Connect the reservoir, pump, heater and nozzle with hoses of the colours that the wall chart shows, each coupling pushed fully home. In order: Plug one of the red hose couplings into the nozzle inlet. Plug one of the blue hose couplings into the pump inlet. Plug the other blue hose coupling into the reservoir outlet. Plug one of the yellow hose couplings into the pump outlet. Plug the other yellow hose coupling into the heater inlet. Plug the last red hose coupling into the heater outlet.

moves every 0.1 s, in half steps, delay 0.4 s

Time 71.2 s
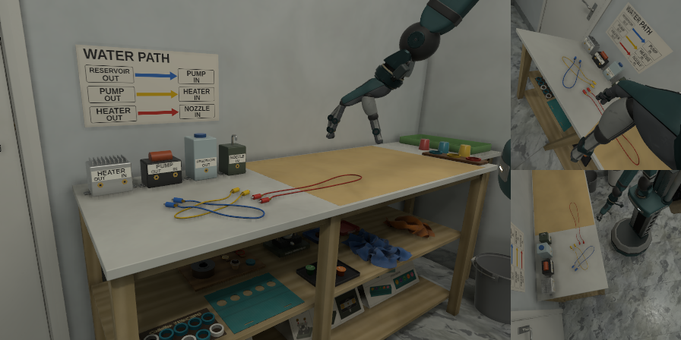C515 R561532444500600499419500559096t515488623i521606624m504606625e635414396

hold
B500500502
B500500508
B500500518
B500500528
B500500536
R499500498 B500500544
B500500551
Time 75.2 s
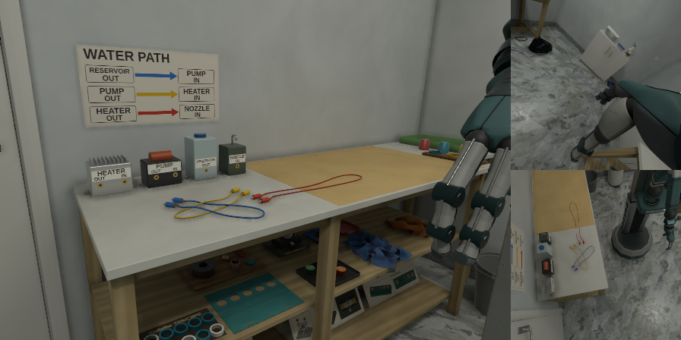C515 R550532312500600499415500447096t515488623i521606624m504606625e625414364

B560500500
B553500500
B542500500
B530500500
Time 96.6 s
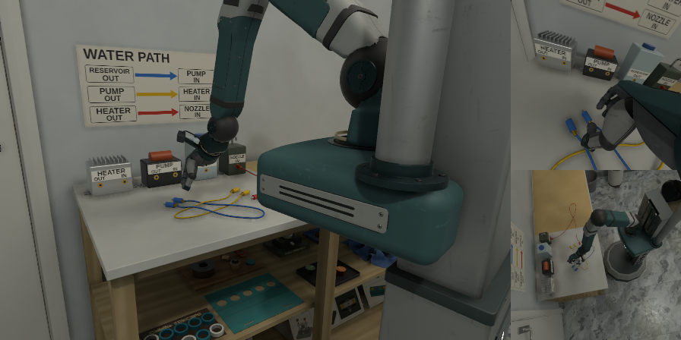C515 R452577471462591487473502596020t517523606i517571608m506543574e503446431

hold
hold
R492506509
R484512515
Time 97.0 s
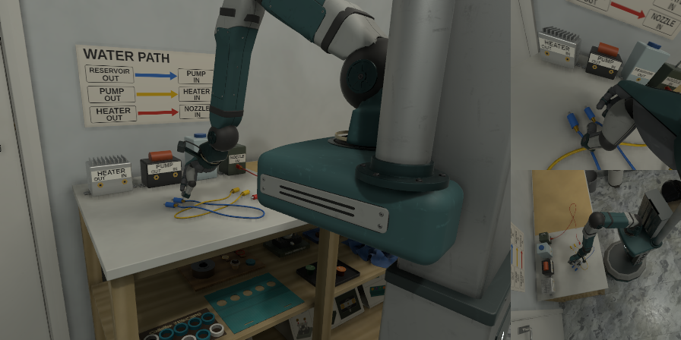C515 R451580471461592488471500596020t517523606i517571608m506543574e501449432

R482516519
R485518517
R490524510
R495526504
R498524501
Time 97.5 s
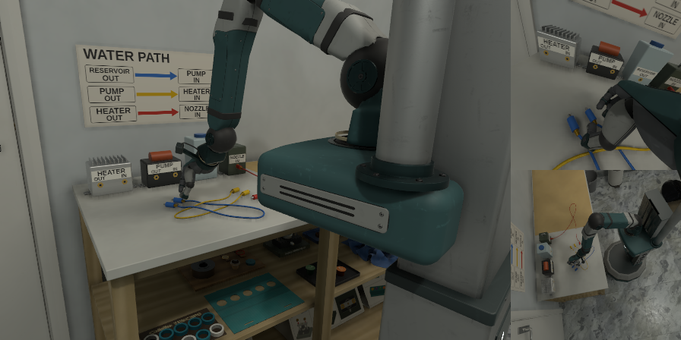C515 R449582473461592488471500596020t517523606i517571608m506543574e500451433

R501518502
R501512502
hold
R500504500
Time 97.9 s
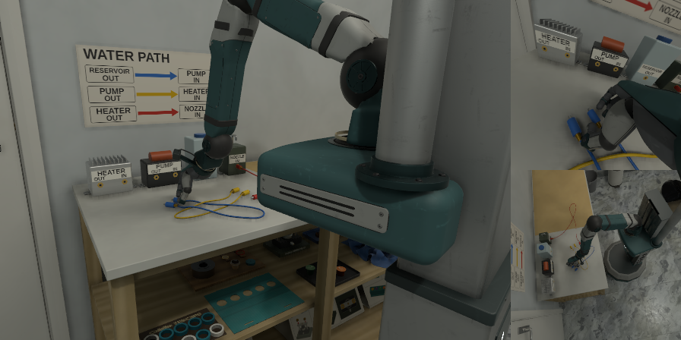C515 R447586474462592488471500596020t517523606i517571608m506543574e498455435

hold
hold
Rt500505500i500495500
hold
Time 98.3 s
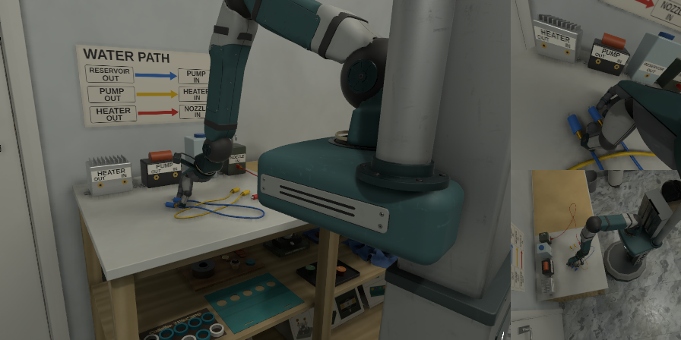C515 R447588475462592488471500596020t517522606i517571608m506543574e497457436

hold
Ri500495500
Ri500495500
Rt500504500
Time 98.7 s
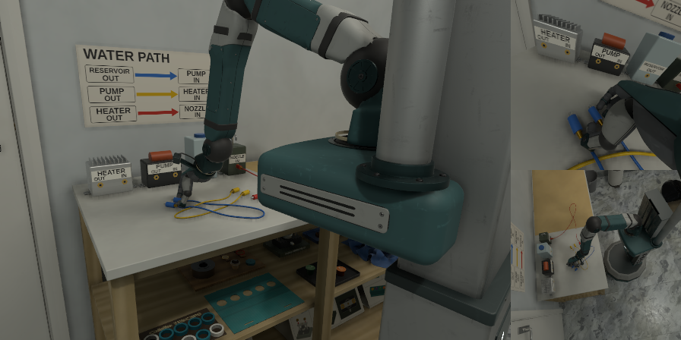C515 R447588474462592488471500596018t517523606i517569607m506543574e497457436

Rt500499500i501495500
Ri501495500
hold
Ri500495500
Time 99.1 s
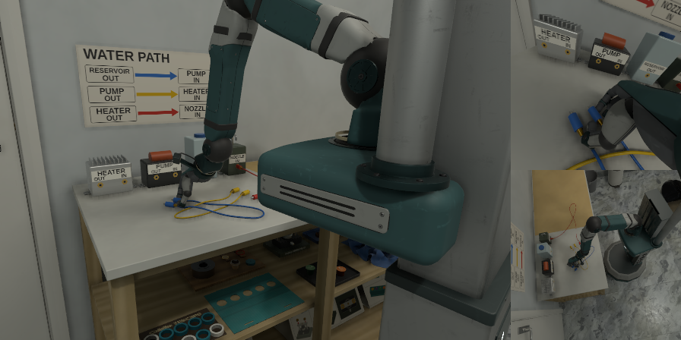C515 R447588474462592488471500596013t517525606i518563608m506543574e497457436

Ri500495500
Ri500499500
Rt500506499i501496498m500500499
Rt501512497i502492495m500500497
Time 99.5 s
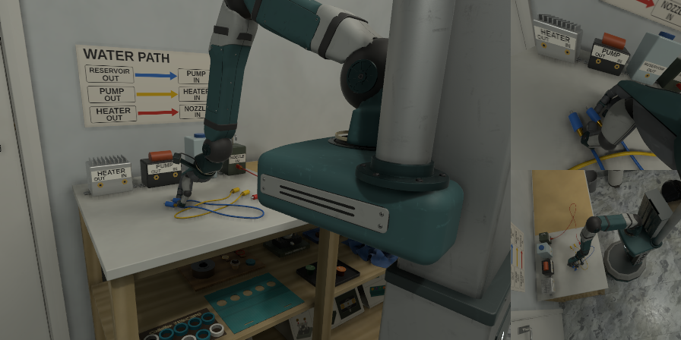C515 R447588475462592488471500596011t518525606i519559608m506543574e497457436

Rt501516495i503488492
Rt501514495i502488493m500500497
Rt501513495i503487493m500500497
Ri503486492m500500497
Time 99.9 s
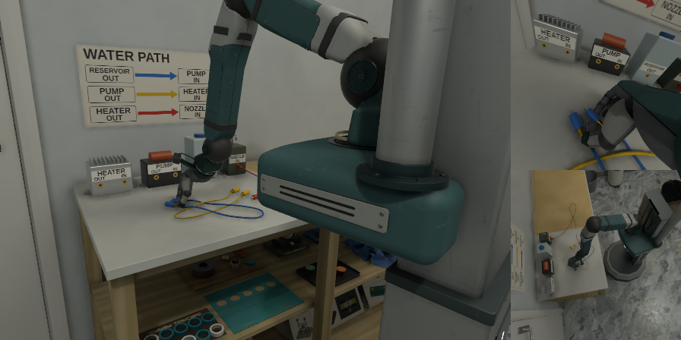C515 R447588474462592488471500596008t518526606i519555607m506543574e497457436

Rt500513494i503485491m500500497
Ri503484490m500500497
hold
Rt501513493i503483490m500500497
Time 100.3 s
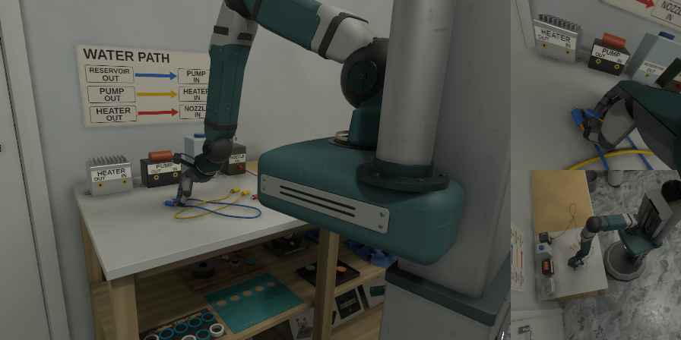C515 R447588474461592488471500596002t519532606i519555608m506543570e497457436

hold
hold
R498504501m500501498
R498498501
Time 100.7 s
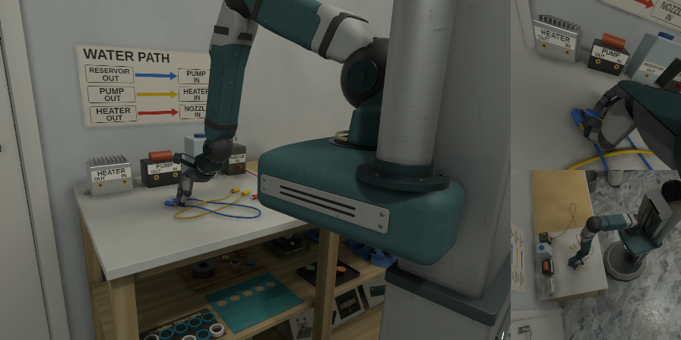C515 R447588474461592488471500596002t519533606i519556609m506544566e497457436

R498490501
R498480501
R500472500t500509494i503485491m500501499
R502472499t500505497i502489494
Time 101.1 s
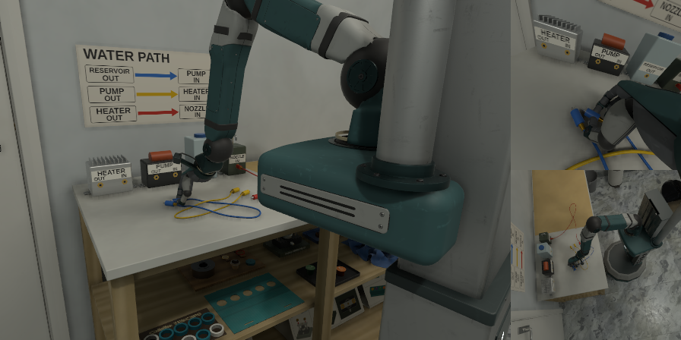C515 R447588474461592488471500596002t519533606i519556609m506544564e497457436

R500476500
R499484498
R499490498
hold
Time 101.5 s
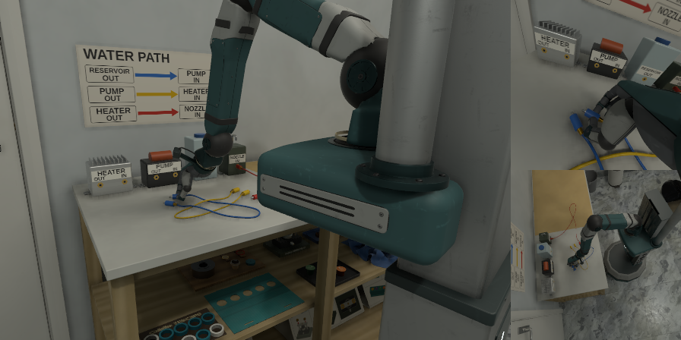C515 R447584475461592488471500596003t518533607i518556610m506545563e499454435

hold
R500500500
hold
R500500503i500488493
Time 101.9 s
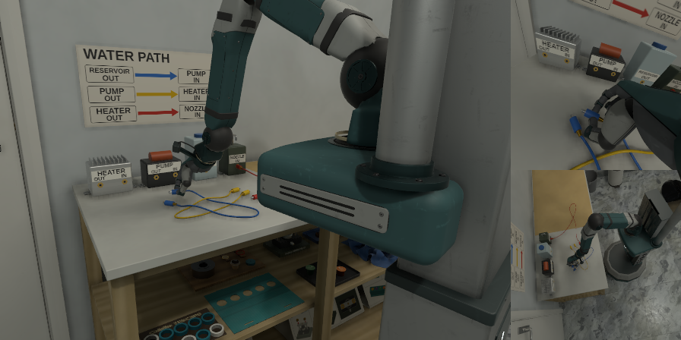C515 R447581475461591488471500596003t518533607i520556610m506545562e500451433

R501496512491510502500t501507496i501487492
R502492526482522503500
R503486543473536508500
R504484555466546511500
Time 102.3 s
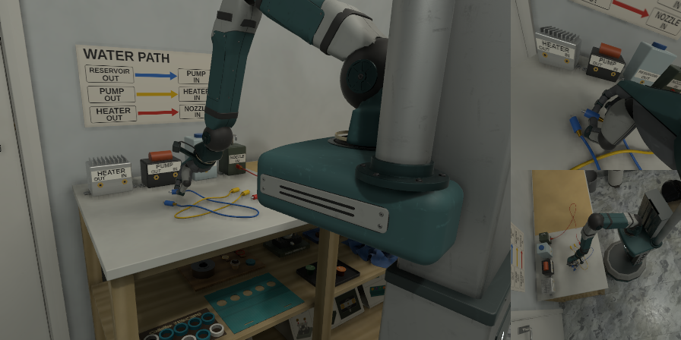C515 R447581475461592488471500596003t518533607i520556610m506545562e500451433

R503482560463552511500
R505484562463554511500t501510494i504485490
R503488560464556509500t501512493i504483489
R500492560464556509500t501514492i504482487
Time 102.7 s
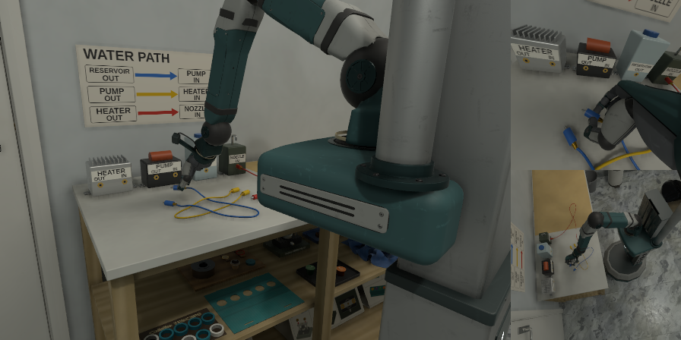C515 R447579480455588483488513598003t519533607i518556610m506545562e502451434

R496498558465556507500t502515491i505480486
R491506557466556505500t502517489i505479484
R482516556468556504500t502518489i505478484
R476524551470556503500
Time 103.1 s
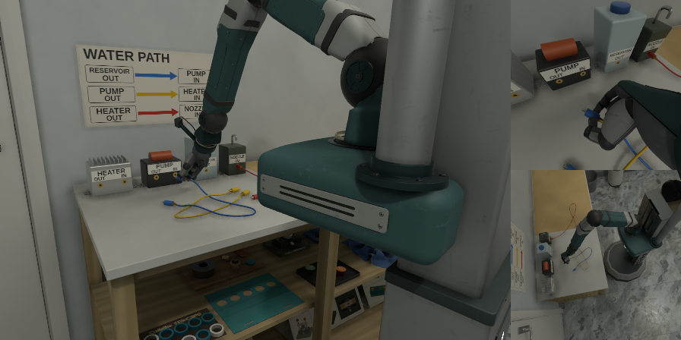C515 R447576492442579481524539589003t519533607i518556610m506545562e505451437

R476522541474548502500
R481518532481538502500
R490510520490524500500
R496506511496512501500
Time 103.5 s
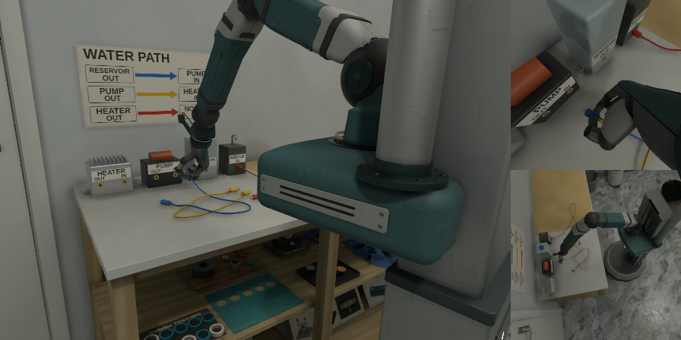C515 R443578504432573489553559561002t519533606i518556610m506545562e504458442

R498502504t501517490i505479485
Rt501513493i504482488
R500500500500500500500t500508495i503486491m500500499
Rt500507496i503487492
